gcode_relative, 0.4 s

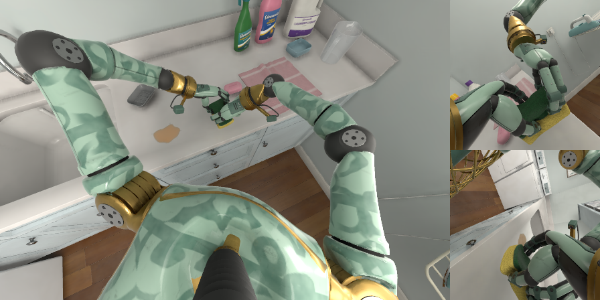R 402 139 119, 26 36 -90, -73 69 6, 44, tips 13 11 104, 17 66 105, 4 68 105. L 428 172 126, 6 -31 -95, -66 70 -27, 45, tips 13 -12 104, 18 -69 105, 4 -70 105. Camera 113 25 563, 36 14 -92, 36 -93 0

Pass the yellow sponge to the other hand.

T1 G91 G1 X0.0 Y0.0 Z0.0 A0.0 B0.0 C0.0 S30.1
T1 M100 (thumb) -0.8 -4.2 0.7
T1 M100 (index) 0.1 2.8 0.6
T1 M100 (middle) 0.0 1.0 0.3
T2 G91 G1 X0.0 Y0.0 Z0.0 A0.0 B0.0 C0.0 S28.1
T2 M100 (thumb) -0.1 0.8 0.7
T2 M100 (index) 0.0 -0.1 0.4
T2 M100 (middle) 0.0 1.4 -0.1
